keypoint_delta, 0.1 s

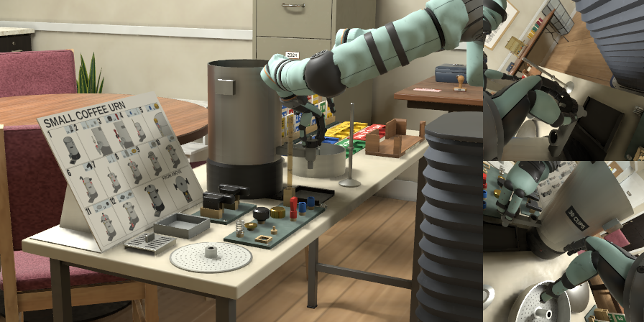R 197 353 1996, 0 100 0, -98 0 -21, 81, tips 13 -10 103, 18 89 104, 3 90 105. L 173 402 1828, 0 100 0, -76 -1 -64, 29, tips 13 -18 104, 20 -59 105, 5 -61 105. Base. Camera 548, 0 24 97, 100 0 0

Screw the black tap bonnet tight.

R500500500t500500500i500500500 L499500500502500508499499496t500501500i500499500m500499500 B500500500
